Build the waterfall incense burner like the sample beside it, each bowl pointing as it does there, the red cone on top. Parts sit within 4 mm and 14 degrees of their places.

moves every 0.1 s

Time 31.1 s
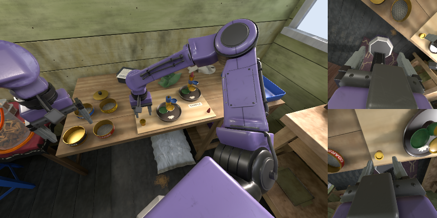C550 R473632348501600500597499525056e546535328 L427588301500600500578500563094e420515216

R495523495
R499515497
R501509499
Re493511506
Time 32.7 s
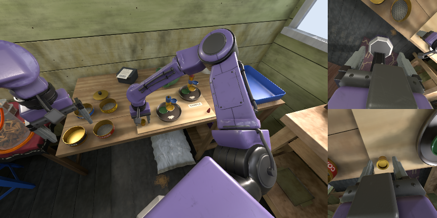C550 R471646347500600500597500525056e539541331 L427588301500600500578500563094e420515216

hold
R502500499500500500460
R502500499500500500460
R502500499500500500462
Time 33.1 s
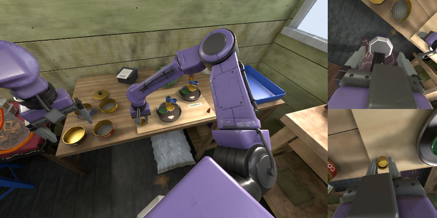C550 R471646347500600500597500526033e540541331 L427588301500600500578500563094e420515216

hold
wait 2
R502493500
R506484502
R514469508e517497500
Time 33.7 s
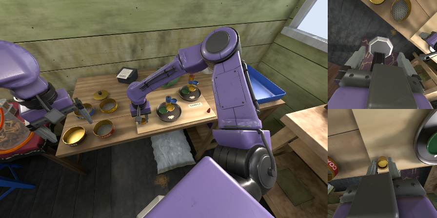C550 R472643348500600500597500525033e541540331 L427588301500600500578500563094e420515216

R525459514
R534453521
R540452525500501500500
R543453528e536499493
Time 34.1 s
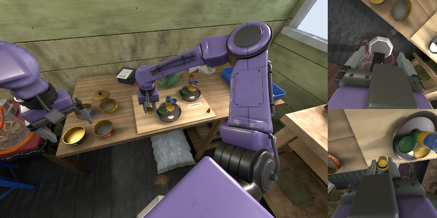C550 R483627356499600500597501525033e556536328 L427588301500600500578500563094e420515216

R545455529e533503494
R545459529e528505495
R544464528e521504495
R540474525e514505498
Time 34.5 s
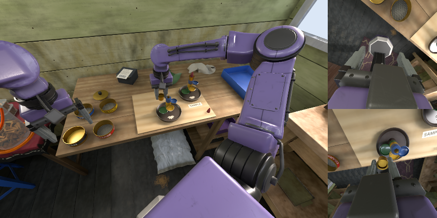C550 R498613366499600500597501525033e571537324 L427588301500600500578500563094e420515216

R535484521
R525496514
R517505508
R509508503
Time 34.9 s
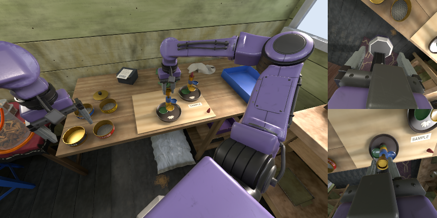C550 R505612371499600500597501525033e577540322 L427588301500600500578500563094e420515216

R505507500
hold
hold
hold
R502503498
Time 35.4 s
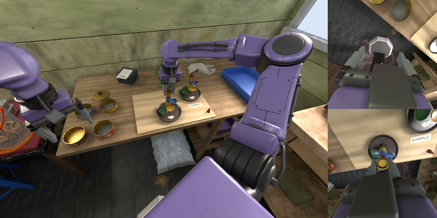C550 R506613371500600500597500525033e578541323 L427588301500600500578500563094e420515216

R502506498500500501500
R503509499
R503509499
R503509499
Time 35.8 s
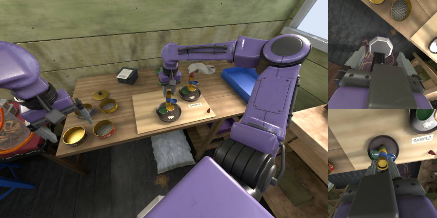C550 R506616371499600500597501525033e578542323 L427588301500600500578500563094e420515216

R502508498
R502506498
R502504498
hold
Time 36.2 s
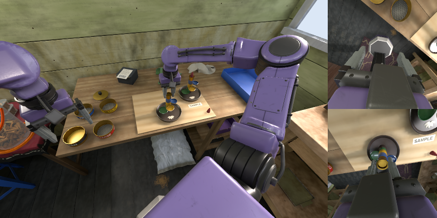C550 R506618371499600500597501525033e578542324 L427588301500600500578500563094e420515216

hold
hold
R502500498500500500519
hold
hold
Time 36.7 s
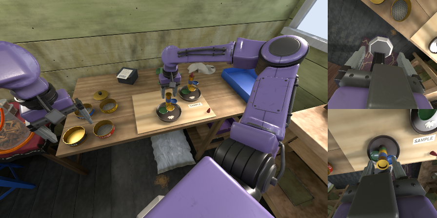C550 R506618371499600500597501525052e578542324 L427588301500600500578500563094e420515216

hold
R503496499500500499500
R503488499e486496504
R503474498e488491501
R504458496500500499500e490486496
